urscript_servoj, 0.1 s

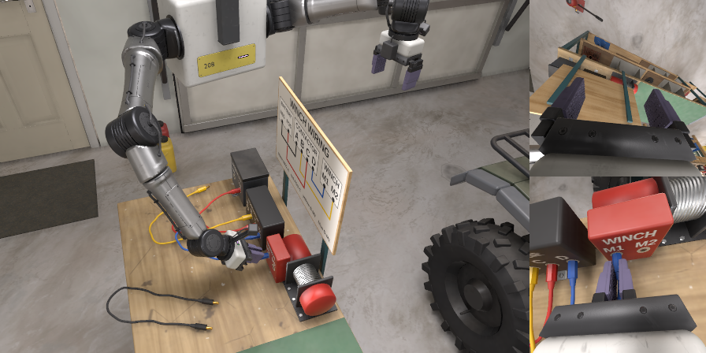R joints 85 28 -145 67 -150 -37 49, 598 -185 66, 16 77 -61, 98 -21 0, 8. L joints 112 37 -92 82 -74 101 -41, 578 225 508, 3 -2 -100, 100 5 3, 94. Torso joints 481. Base. Camera 1231 -550 1026, -63 39 -67, 51 86 1
servoj([1.4873, 0.4889, -2.5277, 1.1753, -2.6241, -0.6439, 0.8546]) # right
rq_move(233) # right
servoj([1.9527, 0.6491, -1.6049, 1.4300, -1.2956, 1.7695, -0.7171]) # left
rq_move(0) # left
set_torso([0.481])
set_base([0.000, 0.000, 0.0000])

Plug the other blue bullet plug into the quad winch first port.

servoj([1.4905, 0.4921, -2.5316, 1.1769, -2.6270, -0.6417, 0.8528]) # right
rq_move(184) # right
servoj([1.9522, 0.6484, -1.6048, 1.4304, -1.2953, 1.7687, -0.7159]) # left
set_base([0.000, 0.000, -0.0008])
